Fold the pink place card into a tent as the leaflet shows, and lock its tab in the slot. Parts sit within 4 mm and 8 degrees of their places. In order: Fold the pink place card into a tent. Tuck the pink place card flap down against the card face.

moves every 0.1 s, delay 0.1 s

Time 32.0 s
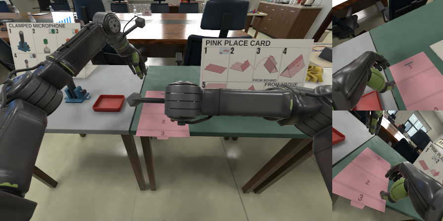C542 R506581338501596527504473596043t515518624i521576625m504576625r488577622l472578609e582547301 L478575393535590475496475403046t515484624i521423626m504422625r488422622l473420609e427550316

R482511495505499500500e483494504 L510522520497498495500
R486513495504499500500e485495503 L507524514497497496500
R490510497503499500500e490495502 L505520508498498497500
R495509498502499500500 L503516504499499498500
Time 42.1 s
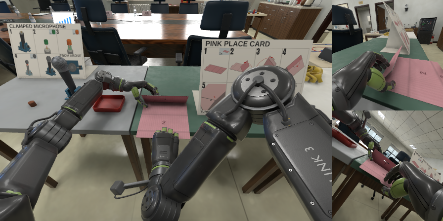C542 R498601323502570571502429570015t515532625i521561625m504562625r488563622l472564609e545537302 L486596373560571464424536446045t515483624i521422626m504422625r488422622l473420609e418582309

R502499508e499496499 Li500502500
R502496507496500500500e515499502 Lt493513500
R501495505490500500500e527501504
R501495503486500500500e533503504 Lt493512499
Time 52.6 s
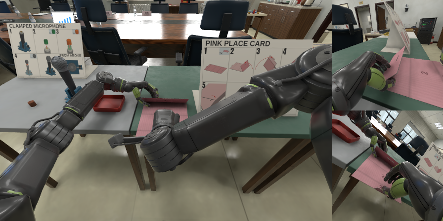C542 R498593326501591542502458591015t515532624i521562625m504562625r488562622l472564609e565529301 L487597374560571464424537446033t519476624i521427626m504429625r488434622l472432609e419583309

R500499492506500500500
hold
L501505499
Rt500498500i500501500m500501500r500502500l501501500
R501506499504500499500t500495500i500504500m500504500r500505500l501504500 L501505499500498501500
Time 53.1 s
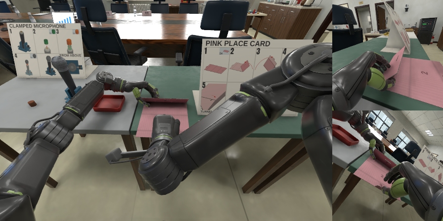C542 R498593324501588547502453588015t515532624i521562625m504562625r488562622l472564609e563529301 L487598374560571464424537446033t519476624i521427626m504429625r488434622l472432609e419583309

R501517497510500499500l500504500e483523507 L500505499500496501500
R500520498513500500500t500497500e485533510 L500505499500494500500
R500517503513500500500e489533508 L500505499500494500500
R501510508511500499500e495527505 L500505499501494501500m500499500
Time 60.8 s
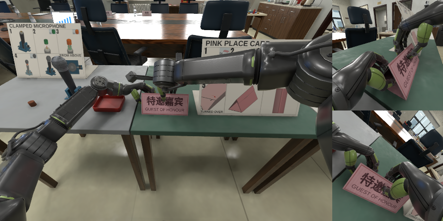C542 R499585367501598519503481598017t515532623i521564625m504564625r488563622l472563609e566525299 L486598374567571478439537430033t520476624i521428626m504428625r488434622l472432609e409586301

Rr500495498
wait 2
Rt501508498i500495499m500497499r500497499 L500501500t495506501i500501500r500499500l500499500
R502501499t501500500i500499500m500499500r501500500 L499498501t495508501i500497500m500496500r500493500l500493501
R502499499t500498500i500502500m500502500r500502500l500502500 L496495502t495511500i500492500m500492500r500488500l501489500
R502496499t500496500i500504500m500504500r500504500l500505500 L492494502501499500500t496511500i500491500m500491500r500488500l500487500
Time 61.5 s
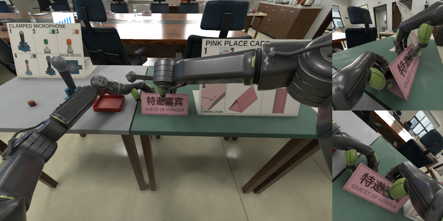C542 R499585367501598519503481598019t516531624i521565625m504565625r488565622l472563609e566524299 L485597375567571478439536430041t518480624i521425626m504424625r488428622l472425610e409586301

R502490499500500500500t500488500i500511500m500511500r500511500l500514500 L485494502t497510500r500490500l500490499
R501483499500500500500t500481500i500516500m500516500r500517500l500515500 L480493501t497507500
R500477497t500485500r500514499l501513500 L481491501
R500473496l501508500 L487489501t499500500
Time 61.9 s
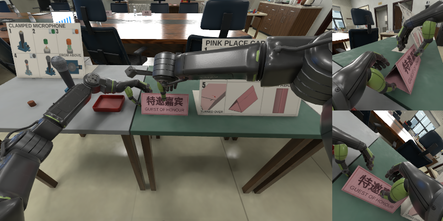C542 R499579366501598519503481598050t515515624i521580625m504580625r487580622l472579610e566522297 L477594376567571479439537429057t514490624i521419626m504418625r488418622l472416609e406584300

R501470494l500506500 L493484501t501498500
R501471492 L496480501
R502474491 L498479500
R502478491 L500480499e498489503
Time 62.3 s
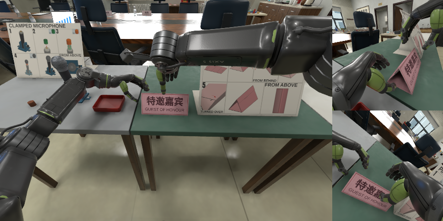C542 R500567363501598519503481598055t515512624i521582625m504582625r487583621l472585610e567516294 L475587376567571479439537430055t515489624i521419626m504418625r488418622l472415609e406581301

R503481490 L501479499501500499500
R504483488 L501479499502500498500
R505486486 L501478498503500498500
R505488486 L500478498503500498500
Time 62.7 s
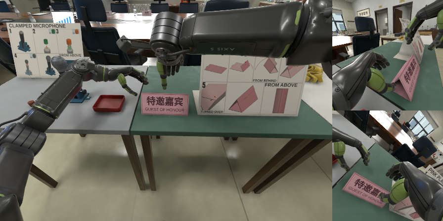C542 R501560359501598519503481598055t515512624i521582625m504582625r487583621l472585610e570512291 L475578376569570481440540431055t515489624i521419626m504418625r488418622l472415609e405577302

R503493491 L500486498
hold
hold
hold
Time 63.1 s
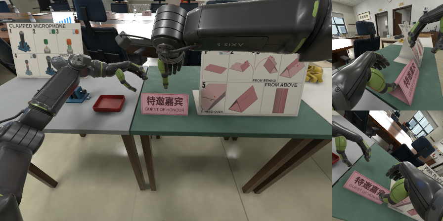C542 R502558357501598519503481598055t515512624i521582625m504582625r487583621l472585610e571511290 L475575376570570482441542431055t515489624i521419626m504418625r488418622l472415609e405577302

hold
hold
R501498499 L502499499
hold
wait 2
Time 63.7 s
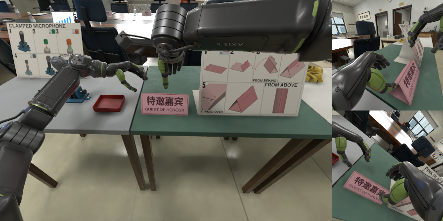C542 R502558357501598519503481598055t515512624i521582625m504582625r487583621l472585610e571511290 L475575376570570482441542431055t515489624i521419626m504418625r488418622l472415609e405577302

L500490496
L500480493
R501499498 L500470490
L501466489
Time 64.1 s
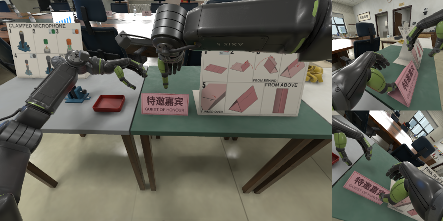C542 R502558357501598519503481598055t515512624i521582625m504582625r487583621l472585610e571511290 L475568374570570482441542431055t515489624i521419626m504418625r488418622l472415609e403574302

L500471490
L501480493
L501489496
Le498495500
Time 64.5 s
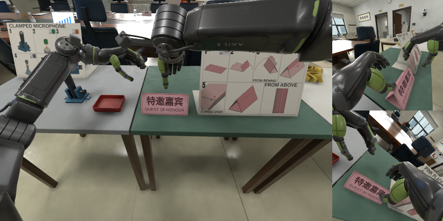C542 R502558357501598519503481598055t515512624i521582625m504582625r487583621l472585610e571511290 L475559371570570482441542431055t515489624i521419626m504418625r488418622l472415609e402571302

hold
hold
hold
hold
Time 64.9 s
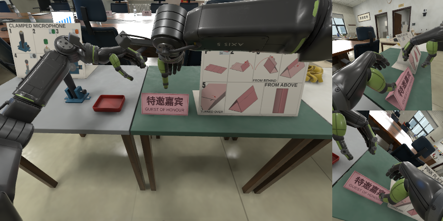C542 R502558357501598519503481598055t515512624i521582625m504582625r487583621l472585610e571511290 L475559371570570482441542431055t515489624i521419626m504418625r488418622l472415609e402570302

hold
hold
hold
hold
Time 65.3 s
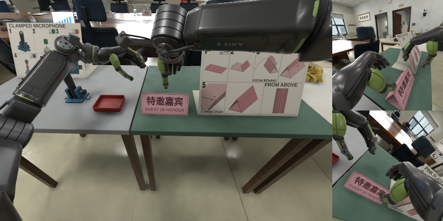C542 R502558357501598519503481598055t515512624i521582625m504582625r487583621l472585610e571511290 L475559371570570482441542431055t515489624i521419626m504418625r488418622l472415609e402570302

hold
hold
hold
hold
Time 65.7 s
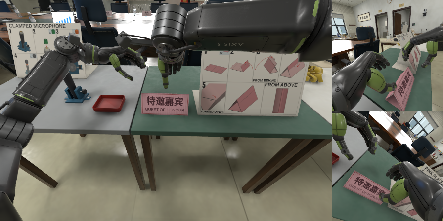C542 R502558357501598519503481598055t515512624i521582625m504582625r487583621l472585610e571511290 L475559371570570482441542431055t515489624i521419626m504418625r488418622l472415609e402570302

done
